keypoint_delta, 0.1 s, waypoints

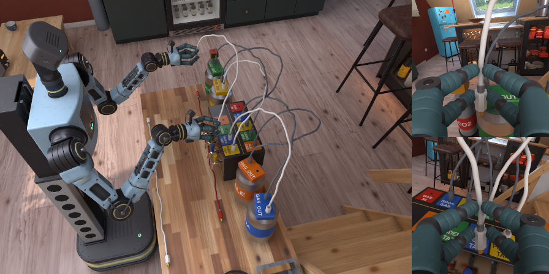R 13 940 828, 90 23 38, 42 -17 -89, 1, tips 18 -9 129, 19 8 129, -19 13 130, -19 -13 130. L -74 910 1263, 94 4 34, 34 9 -94, 2, tips 18 9 129, 19 -9 129, -19 -12 130, -19 14 130. Base. Camera 1206, -2 77 64, 100 3 0

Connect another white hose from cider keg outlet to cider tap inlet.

R493517561518464475510468481t500523486i500466475m500461473r500539473 L562505464495488516497492508t500479488i500531479m500534478r500465478 B500500500
